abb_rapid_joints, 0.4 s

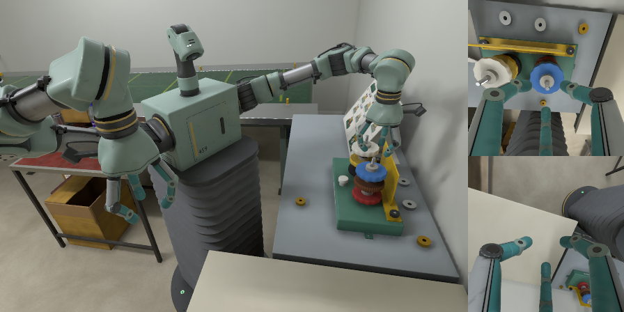R joints 154 55 -122 98 -106 137 57, 379 -358 404, 0 0 -100, -34 94 0, 52, tips 0 -34 146, 30 17 146, -29 17 146. L joints 114 47 -100 88 -116 120 -22, 522 305 254, 1 0 -100, 93 -38 1, 53, tips 0 34 146, 30 -17 146, -30 -17 146. Torso joints 357. Base. Camera 790 -479 736, -65 53 -54, 68 73 -10
T_ROB_R: MoveAbsJ [153.7,54.9,-122.5,98.3,-105.8,137.3,56.8], vmax, fine, tool0;
T_ROB_R: g_MoveTo 51.5;
T_ROB_R: Set_thumb [0.0,-33.8,146.4];
T_ROB_R: Set_index [29.6,16.8,146.3];
T_ROB_R: Set_middle [-29.0,16.6,146.3];
T_ROB_L: MoveAbsJ [113.9,47.0,-100.2,88.4,-115.6,120.5,-22.2], vmax, fine, tool0;
T_ROB_L: g_MoveTo 52.9;
T_ROB_L: Set_thumb [0.0,34.2,146.3];
T_ROB_L: Set_index [29.8,-17.0,146.3];
T_ROB_L: Set_middle [-30.1,-17.5,146.3];
Set_torso [357.4];
Set_base [0.0,0.0,0.0];

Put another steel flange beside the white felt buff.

T_ROB_R: MoveAbsJ [153.6,54.8,-122.5,98.2,-105.8,137.3,56.7], vmax, fine, tool0;
T_ROB_R: g_MoveTo 51.4;
T_ROB_R: Set_thumb [0.0,-33.2,146.7];
T_ROB_R: Set_index [29.3,16.4,146.3];
T_ROB_R: Set_middle [-29.3,16.6,146.3];
T_ROB_L: MoveAbsJ [114.7,50.8,-103.1,76.1,-119.7,123.4,-11.5], vmax, fine, tool0;
T_ROB_L: g_MoveTo 53.0;
T_ROB_L: Set_thumb [0.0,33.8,146.2];
T_ROB_L: Set_index [29.5,-17.8,146.3];
T_ROB_L: Set_middle [-29.8,-17.5,146.3];
